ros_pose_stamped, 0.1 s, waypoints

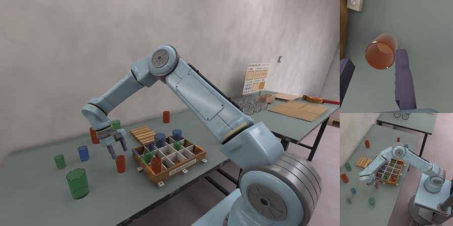R 544 197 94, -31 -16 -94, -46 89 0, 52. Base. Camera -4 315 476, 76 -54 -35, -58 -82 1
pose: {position: {x: 0.5444, y: 0.1972, z: 0.0938}, orientation: {x: 0.235, y: -0.956, z: 0.041, w: 0.173}}
gripper: {position: 0.0521}
base: {forward: 0.0000, left: 0.0000, turn_left: 0.000}

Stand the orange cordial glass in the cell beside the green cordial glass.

pose: {position: {x: 0.5443, y: 0.1972, z: 0.0737}, orientation: {x: 0.235, y: -0.956, z: 0.041, w: 0.173}}
base: {forward: 0.0000, left: 0.0003, turn_left: 0.000}
